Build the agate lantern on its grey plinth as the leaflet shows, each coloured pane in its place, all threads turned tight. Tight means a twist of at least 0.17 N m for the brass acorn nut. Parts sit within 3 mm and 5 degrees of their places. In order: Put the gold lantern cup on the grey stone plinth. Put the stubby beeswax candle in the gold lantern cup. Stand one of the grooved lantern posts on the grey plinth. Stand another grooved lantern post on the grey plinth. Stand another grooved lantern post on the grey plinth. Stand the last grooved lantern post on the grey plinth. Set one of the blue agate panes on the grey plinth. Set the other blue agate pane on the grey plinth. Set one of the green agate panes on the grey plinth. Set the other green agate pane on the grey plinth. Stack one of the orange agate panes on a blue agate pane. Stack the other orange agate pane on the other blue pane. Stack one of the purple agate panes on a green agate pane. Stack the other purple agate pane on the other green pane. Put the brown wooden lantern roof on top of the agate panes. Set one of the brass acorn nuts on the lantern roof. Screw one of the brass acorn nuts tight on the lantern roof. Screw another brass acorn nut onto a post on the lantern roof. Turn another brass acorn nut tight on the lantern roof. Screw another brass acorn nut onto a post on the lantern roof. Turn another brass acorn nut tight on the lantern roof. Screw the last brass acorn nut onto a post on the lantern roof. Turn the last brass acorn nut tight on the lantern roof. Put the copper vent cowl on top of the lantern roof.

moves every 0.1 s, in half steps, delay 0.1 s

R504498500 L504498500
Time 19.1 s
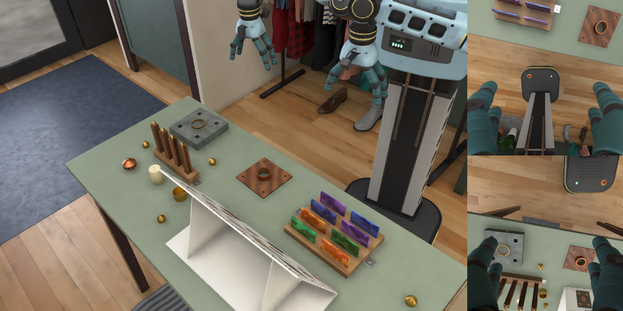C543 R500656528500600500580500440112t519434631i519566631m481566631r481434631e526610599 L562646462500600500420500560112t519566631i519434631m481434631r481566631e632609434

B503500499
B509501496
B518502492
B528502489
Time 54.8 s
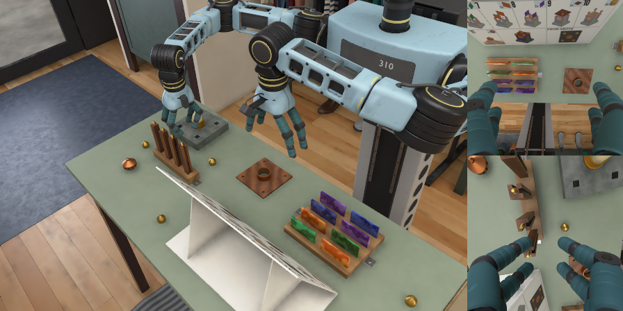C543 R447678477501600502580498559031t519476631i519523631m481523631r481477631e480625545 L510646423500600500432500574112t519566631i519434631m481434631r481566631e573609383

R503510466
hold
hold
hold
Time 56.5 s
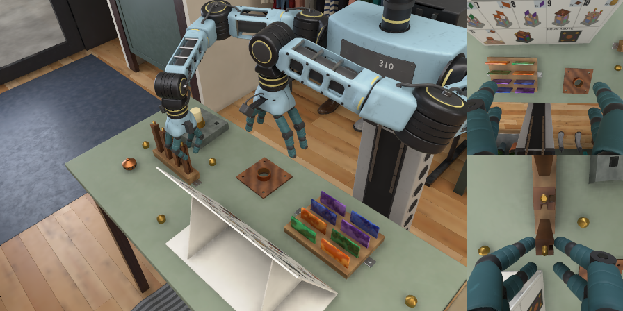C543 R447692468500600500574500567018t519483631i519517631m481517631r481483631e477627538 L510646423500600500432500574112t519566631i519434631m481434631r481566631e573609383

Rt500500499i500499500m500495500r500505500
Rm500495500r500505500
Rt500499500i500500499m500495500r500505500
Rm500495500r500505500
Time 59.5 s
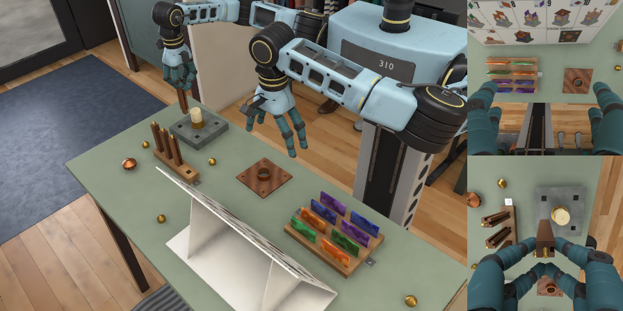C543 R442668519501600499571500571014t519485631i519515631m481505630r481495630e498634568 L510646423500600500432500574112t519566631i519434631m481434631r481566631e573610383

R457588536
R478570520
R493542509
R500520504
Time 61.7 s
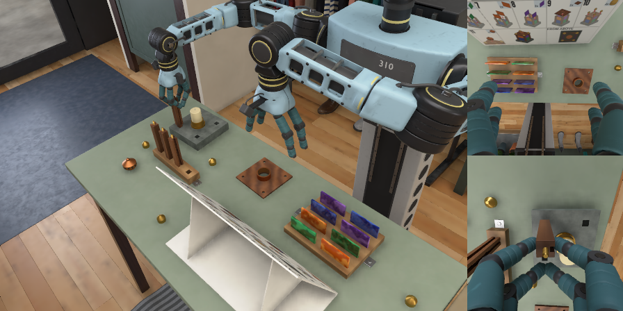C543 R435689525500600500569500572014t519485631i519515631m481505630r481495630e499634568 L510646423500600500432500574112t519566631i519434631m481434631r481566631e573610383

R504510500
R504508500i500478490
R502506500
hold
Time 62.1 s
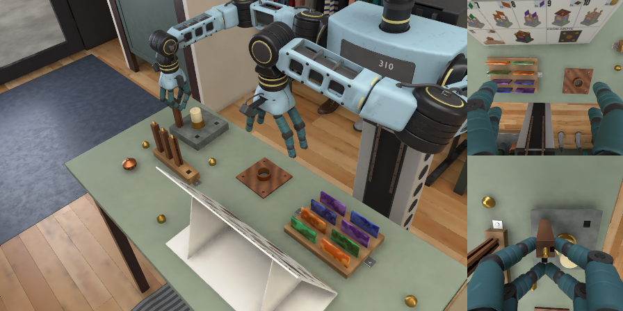C543 R435691525500600500569500572014t519485631i519515631m481505630r481495630e499634569 L510646423500600500432500574112t519566631i519434631m481434631r481566631e573610383

hold
Rt500512495i500479490m500483490r500517490
R504498500t500506498i500490496m500491496r500509496
R504496500t500499500i500501500m500501500r500499500
Rt500498500i500503500m500502500r500498500
Rt500496500i500504500m500504500r500496500
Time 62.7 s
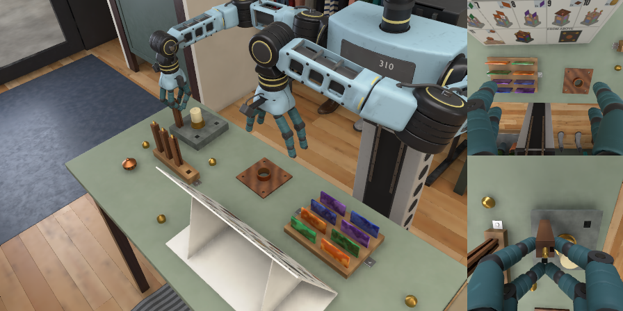C543 R435691525500600500569500572015t519484631i519516631m481506630r481494631e499634569 L510646423500600500432500574112t519566631i519434631m481434631r481566631e573610383

Rt500490500i500510500m500515500r500485500
Rm500515500r500485500
Rt500496500i500504500
hold
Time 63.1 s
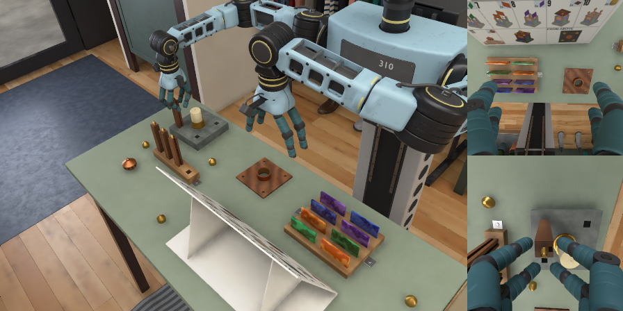C543 R435691525500600500569500572032t519476631i519524631m481517631r481483631e499634569 L510646423500600500432500574112t519566631i519434631m481434631r481566631e573610383

R502494500t500502500m500503500r500497500
R502480500
R502462498
R505436488
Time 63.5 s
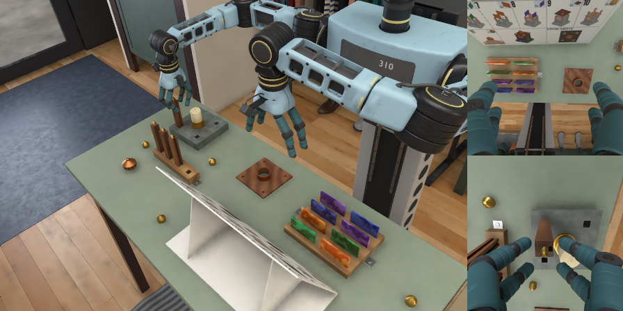C543 R435690525500600500569500572032t519476631i519524631m481523631r481477631e499634569 L510646423500600500432500574112t519566631i519434631m481434631r481566631e573610383

R507420470
R508422430500502500500
R512440387500504500500
R513468349500506500500
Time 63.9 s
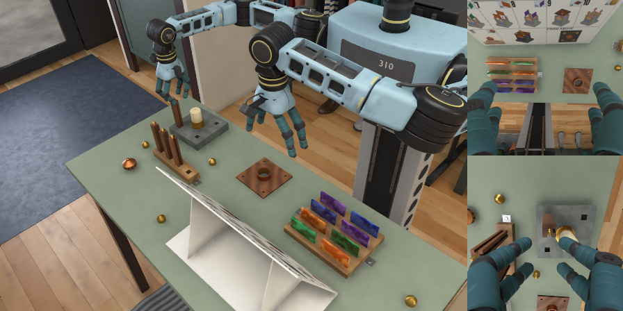C543 R436680521500600500570500572031t519477631i519524631m481523631r481477631e497633567 L510646423500600500432500574112t519566631i519434631m481434631r481566631e573610383

R517492329500508500500e427468415
R517508327e430464405
R518518339498506500500
R516518371498506500500
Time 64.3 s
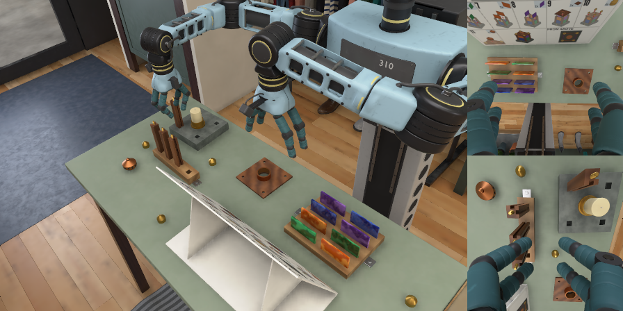C543 R438677492500600501572499569031t519477631i519524631m481523631r481477631e483627551 L510646423500600500432500574112t519566631i519434631m481434631r481566631e573609383

R512516409
R509510447
hold
hold
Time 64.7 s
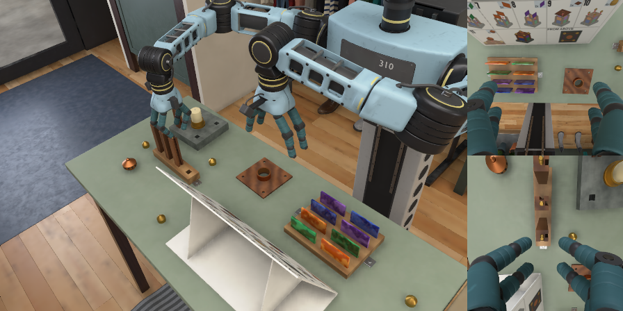C543 R439679478500600501574499567031t519477631i519524631m481523631r481477631e479625544 L510646423500600500432500574112t519566631i519434631m481434631r481566631e573609383

hold
hold
R502512498
R502528498
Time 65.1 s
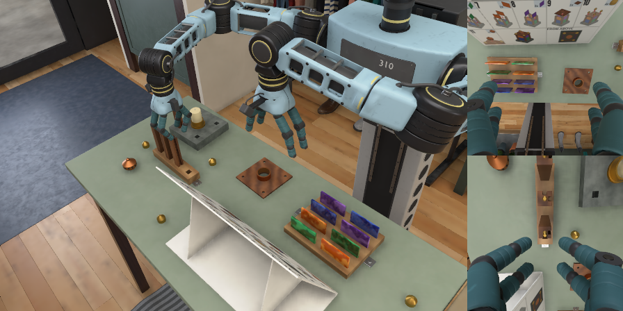C543 R439680477500600500574500567031t519477631i519524631m481523631r481477631e479625543 L510646423500600500432500574112t519566631i519434631m481434631r481566631e573609383

R502548500
R502556500
R504552500
R504540500t500504500i500495500m500496500r500504500
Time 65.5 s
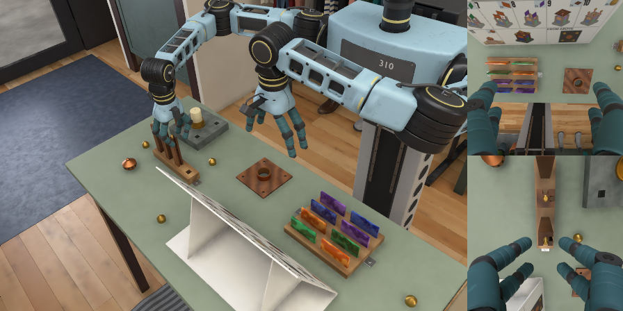C543 R439687477500600500574500567031t519477631i519524631m481523631r481477631e479626543 L510646423500600500432500574112t519566631i519434631m481434631r481566631e573609383

R504526500
R504516500t500504500r500504500
Rt500504500i500495500m500496500r500504500
R502504500t500504500i500495500m500496500r500504500
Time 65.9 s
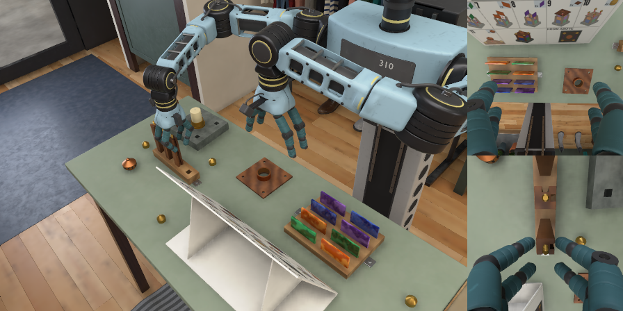C543 R439692477500600500574500567023t519481631i519520631m481520631r481481631e478628543 L510646423500600500432500574112t519566631i519434631m481434631r481566631e573609383

R502502500t500504500r500504500
Rt500504500i500495500m500496500r500504500
Rt500499500i500501500m500496500r500504500
Rr500504501
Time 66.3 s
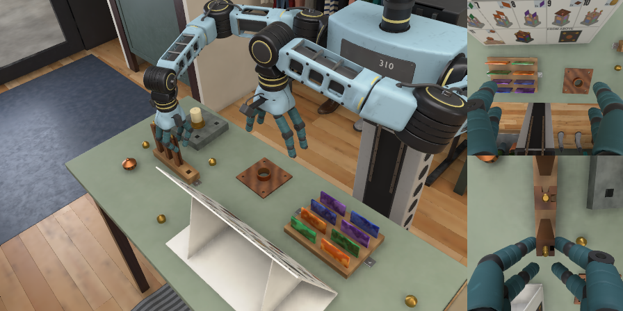C543 R439693477500600500574500567017t519484631i519517632m481515631r481485631e478628543 L510646423500600500432500574112t519566631i519434631m481434631r481566631e573609383

Rm500496501r500504501
Rm500496501r500505500
Rm500496500r500506500
Ri500499500m500495500r500506500
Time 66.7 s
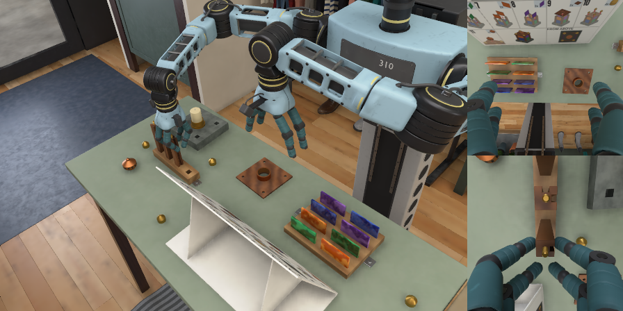C543 R439693477500600500574500567019t519482631i519518631m481511631r481491631e478628543 L510646423500600500432500574112t519566631i519434631m481434631r481566631e573609383

Rm500494500r500505500
hold
Rt500503499i500495498m500496498r500505497
Rt500509497i500486495m500488493r500514493
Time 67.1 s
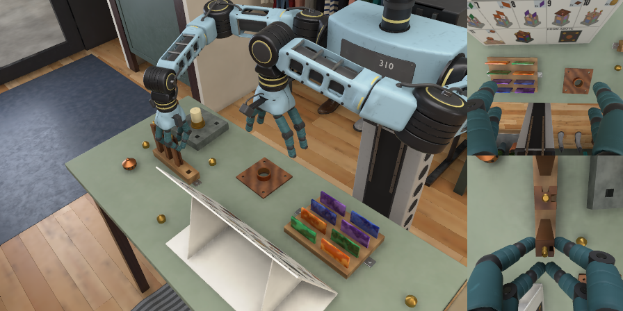C543 R439693477500600500574500567018t519482631i519517631m481507632r481494632e478628543 L510646423500600500432500574112t519566631i519434631m481434631r481566631e573609383

Rt500502500i500498500m500497499r500502499
Rt500504499i500493498m500491497r500508497
Rt500509497i500486494m500484492r500516492
Rt500513495i500479491m500478488r500522488
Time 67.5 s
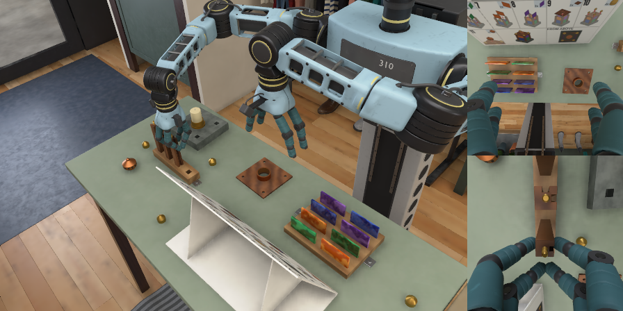C543 R439693477500600500574500567016t519484631i519516631m481506631r481494631e478628543 L510646423500600500432500574112t519566631i519434631m481434631r481566631e573609383

hold
Rm500478488
Rr500521488
Rt500513495
hold
R504496500
R504490500
R504482500
R504466500
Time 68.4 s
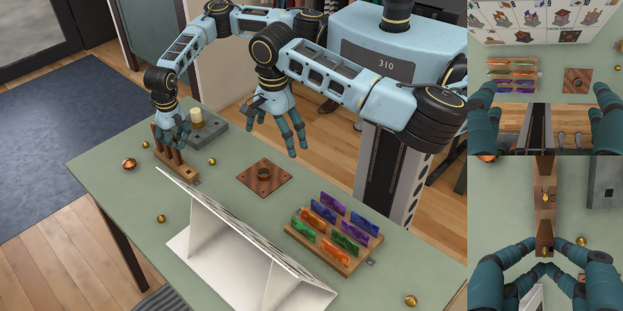C543 R439692477500600500574500567014t519485630i519515631m481506631r481495631e478628543 L510646423500600500432500574112t519566631i519434631m481434631r481566631e573609383

R504452500500502500500
R507448509500506500500
R512450519500514500500
R526444546500532500500
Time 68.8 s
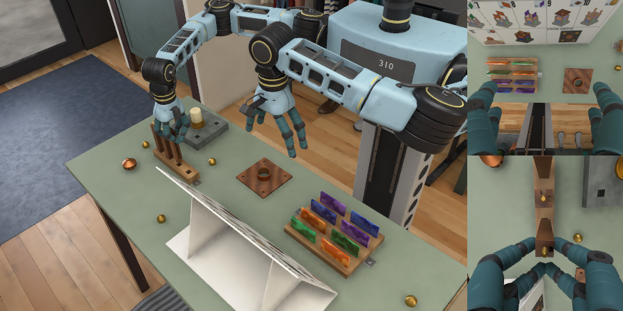C543 R439685478500600500575500566014t519485630i519515631m481506631r481495631e479627543 L510646423500600500432500574112t519566631i519434631m481434631r481566631e573609383

R537432576500552500500
R547420607500574500500
R549416631502590500500
R543420648502602498500
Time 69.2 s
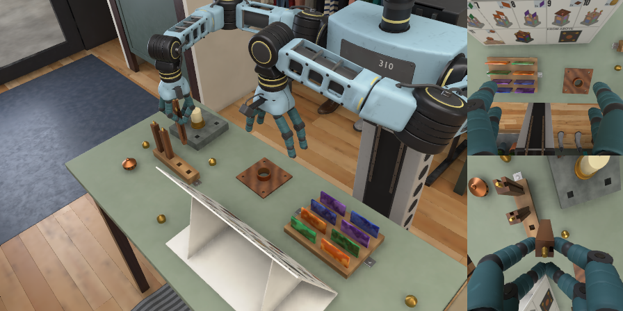C543 R445675490499600499591501541014t519485630i519515631m481506631r481495631e485627553 L510646423500600500432500574112t519566631i519434631m481434631r481566631e573609383

R532428657502608498500e578540575
R515446664500612496500e575544565
R503468667500614496500e571538555
R490506660500608496500e570516548
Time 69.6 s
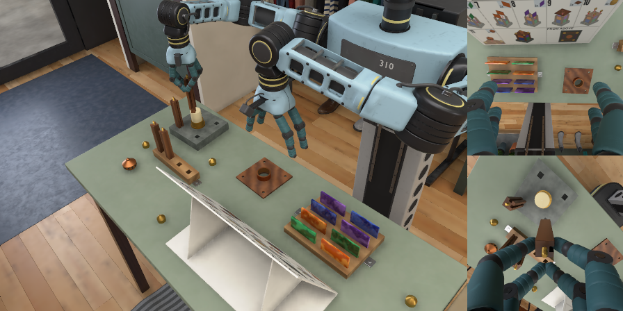C543 R448664515499600499599501483014t519485630i519515631m481506631r481495631e497633567 L510646423500600500432500574112t519566631i519434631m481434631r481566631e573609383

R483542645502596496500e568490544
R480578615504574498500e559480535
R485598581504554500500
R490594547
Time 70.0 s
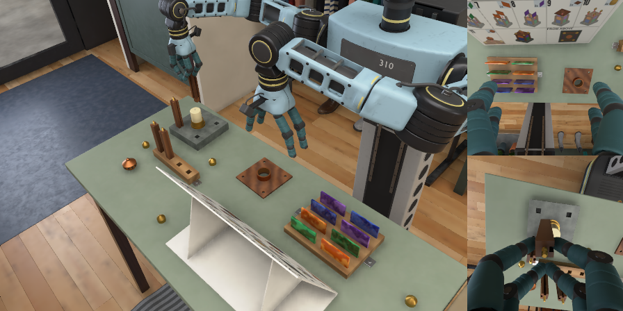C543 R445671537501600499578499438014t519485630i519515631m481506631r481495631e508635575 L510646423500600500432500574112t519566631i519434631m481434631r481566631e573609383

R496576526502516502500
R499548512
hold
hold
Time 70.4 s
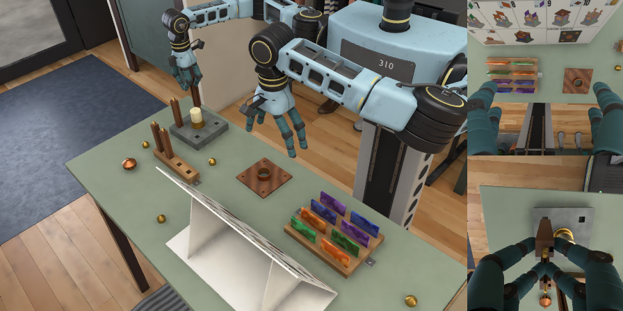C543 R444683541500600500572500430014t519485630i519515631m481506631r481495631e512633577 L510646423500600500432500574112t519566631i519434631m481434631r481566631e573609383

R504500500
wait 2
R504500500
R504506498500498500500
R504510498500496500500
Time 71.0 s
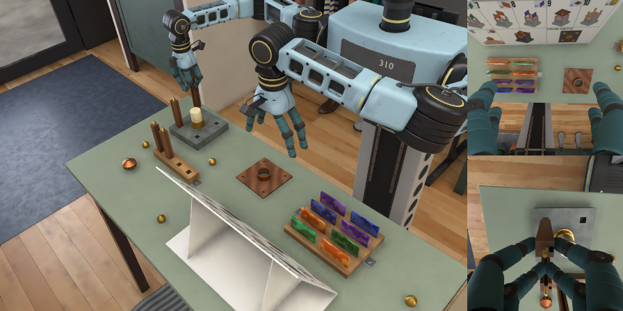C543 R444683542500600500572500430014t519485630i519515631m481506631r481495631e513633577 L510646423500600500432500574112t519566631i519434631m481434631r481566631e573609383

R504512498
R504512500500496500500
R504512500
R504512500
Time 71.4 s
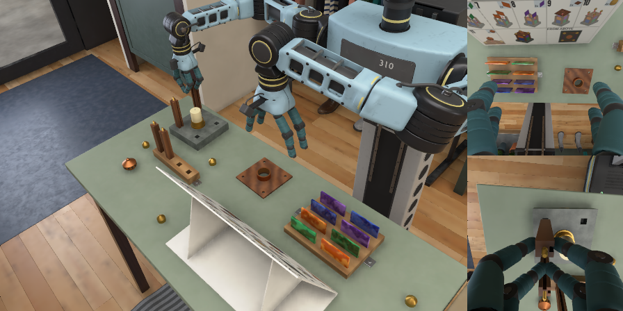C543 R444686541500600500573500432014t519485630i519515631m481506631r481495631e513633577 L510646423500600500432500574112t519566631i519434631m481434631r481566631e573609383

R504512500
R504510500
R502510500
R502510500
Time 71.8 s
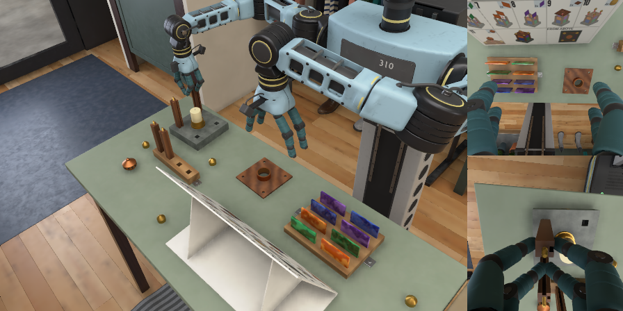C543 R445688541500600500573500432014t519485630i519515631m481506631r481495631e513633577 L510646423500600500432500574112t519566631i519434631m481434631r481566631e573609383

R502512498
R504512498
R504510500
R504508500
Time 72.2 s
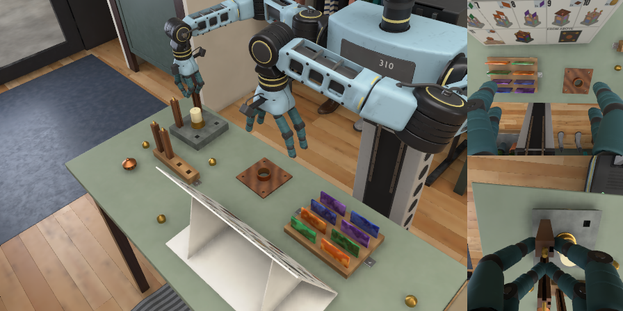C543 R444690541500600500573500432014t519485630i519515631m481506631r481495631e513633577 L510646423500600500432500574112t519566631i519434631m481434631r481566631e573609383

R502506500
hold
hold
hold
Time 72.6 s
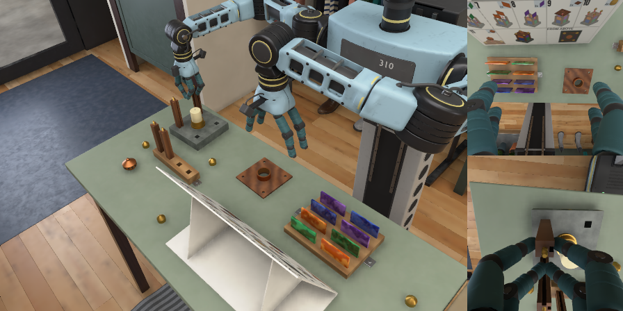C543 R444691541500600500573500432014t519485630i519515631m481506631r481495631e513633577 L510646423500600500432500574112t519566631i519434631m481434631r481566631e573609383

R504498500t500509496i500485494m500483491r500516491
R504496500t500503499i500495499m500494498r500506498
Rt500499500i500501500m500501500r500499500
Rt500497500i500503500m500503500r500497500
Rt500495500i500505499m500505499r500495499
Rt500489500i500511499m500516499r500483499
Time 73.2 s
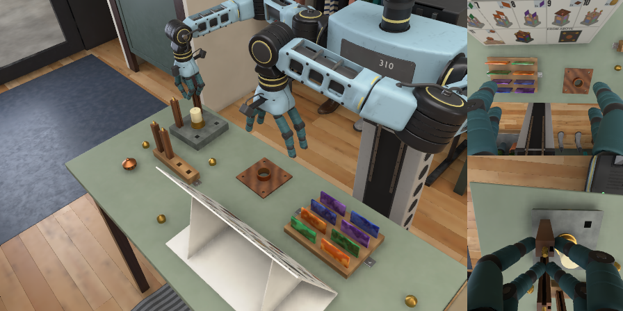C543 R444691541500600500573500432020t519481630i519518631m481509631r481492631e513633577 L510646423500600500432500574112t519566631i519434631m481434631r481566631e573609383

Rt500492501i500508500
Rt500498500i500503500m500512500
R502496500t500502500
R502482500r500498500
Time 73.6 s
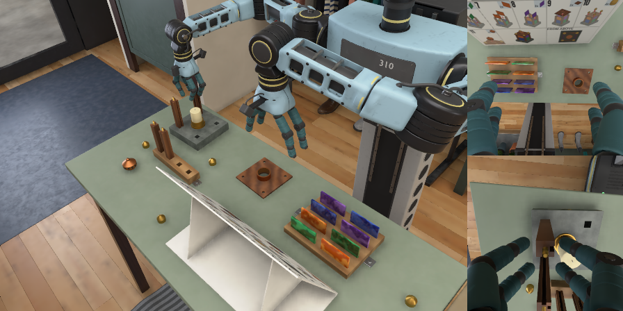C543 R445691541500600500573500432034t519475631i519525631m481522631r481478631e513633577 L510646423500600500432500574112t519566631i519434631m481434631r481566631e573609383

R502464498
R501440492500494500500e490504495
R498424478500484500500e479502490
R489424445500458500500e456498478
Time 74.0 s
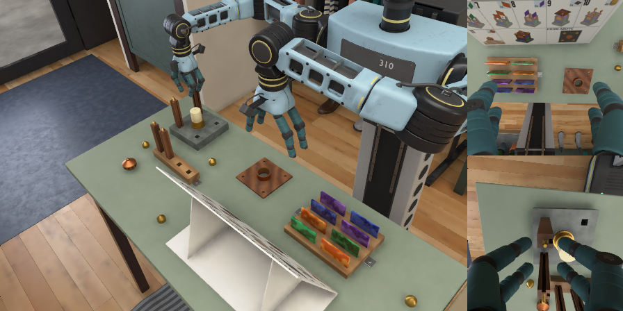C543 R444685541500600500575500433031t519476631i519524631m481523631r481477631e513633577 L510646423500600500432500574112t519566631i519434631m481434631r481566631e573609383

R480438408502428500500e431492462
R470460369502400500500
R464480344500382500500
R461498332500372500500
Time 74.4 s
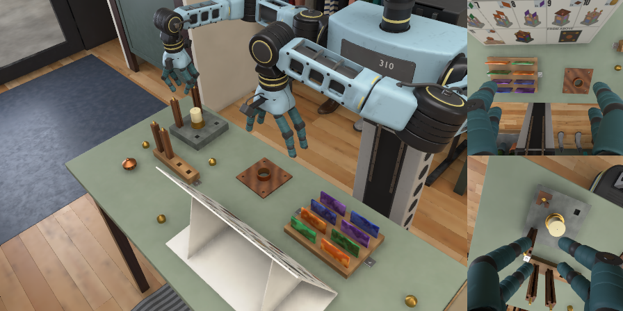C543 R440676526500600500595500468031t519476631i519524631m481523631r481477631e504632572 L510646423500600500432500574112t519566631i519434631m481434631r481566631e573610383

R461510330498368500500
R464516338498374502500
R469518357498388502500
R478516390498414502500
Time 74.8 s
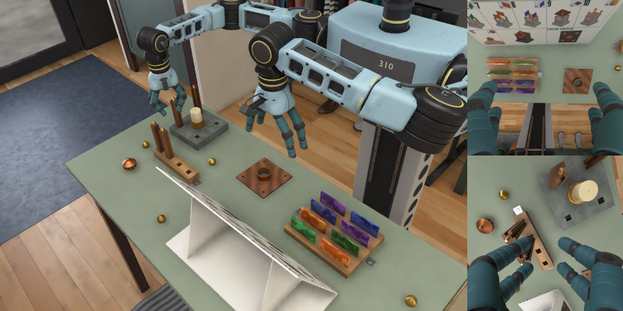C543 R433678497501600501590499544031t519476631i519523631m481523631r481477631e484630553 L510646423500600500432500574112t519566631i519434631m481434631r481566631e573609383

R485512422498440502500e465492441 Le498500502
R494508455498466502500
hold
hold
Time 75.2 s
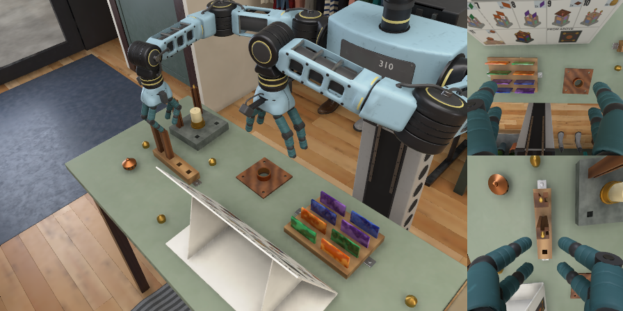C543 R431680487501600500575499566031t519476631i519523631m481523631r481477631e480629546 L510646423500600500432500574112t519566631i519434631m481434631r481566631e573609383

R502498498500498502500
hold
hold
R502514500
R502530500
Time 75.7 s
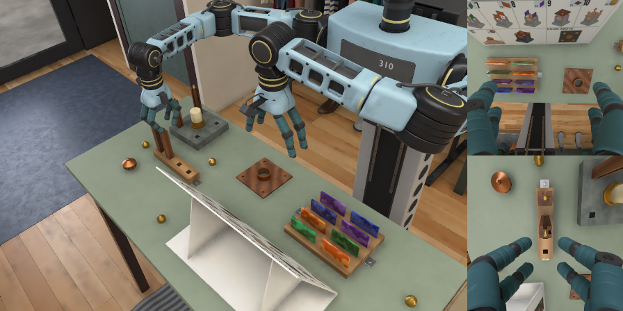C543 R431680486500600500574500567031t519476631i519523631m481523631r481477631e480629545 L510646423500600500432500574112t519566631i519434631m481434631r481566631e573609383

R502548502
R502556500
R504552500
R504542500t500504500i500496500m500495500r500504500
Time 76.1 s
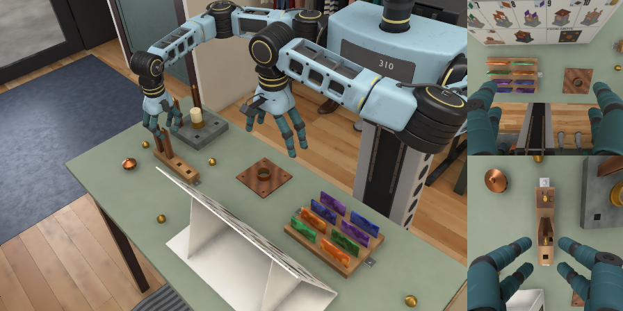C543 R430687487500600500574500567031t519476631i519523631m481524631r481477631e480630545 L510646423500600500432500574112t519566631i519434631m481434631r481566631e573609383

R504528500
R504516500t500504500m500495500r500504500
R504508500t500504500i500496500m500495500r500504500
Rt500504500m500495500r500504500
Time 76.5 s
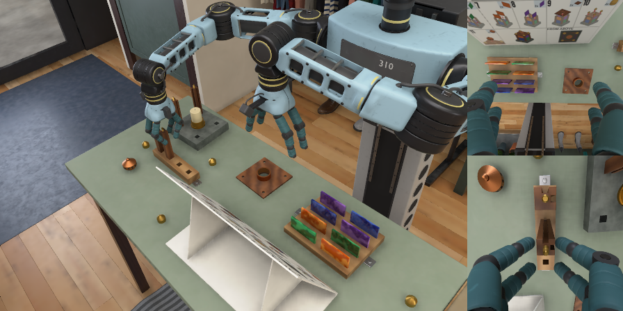C543 R431692487500600500574500567023t519481631i519520630m481519631r481480631e480631545 L510646423500600500432500574112t519566631i519434631m481434631r481566631e573609383

Rt500504500i500496500m500495500r500504500
R502500500t500504500m500495500r500504500
Rt500499500i500501500m500495500r500504500
Rt500499500m500495500r500504500
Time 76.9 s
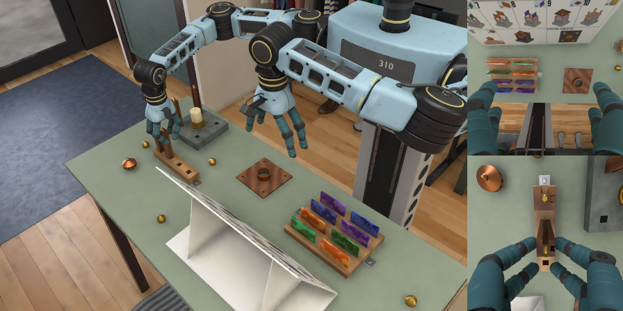C543 R430693487500600500574500567017t519484631i519518631m481513631r481485631e480631545 L510646423500600500432500574112t519566631i519434631m481434631r481566631e573609383

Ri500501500m500495500r500504500
Rm500495500r500504500
Rm500495500r500504500
Rm500496500r500502500
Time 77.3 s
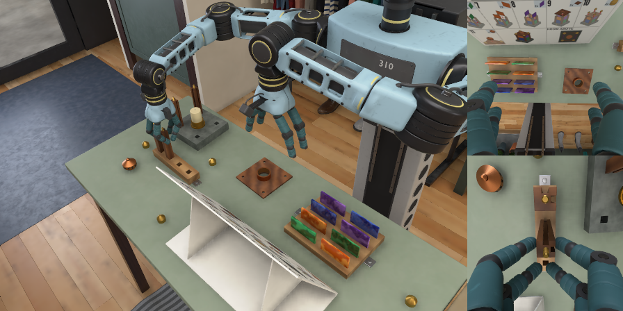C543 R430693487500600500574500567019t519483631i519519631m481508631r481489631e480631545 L510646423500600500432500574112t519566631i519434631m481434631r481566631e573609383

Rt500505498i500493498m500493497r500506497
Rt500505500i500496500m500498500r500504500
Rt500502500i500499500
Rt500498501i500502501
R504496500t500501499i500498499m500498499r500501499
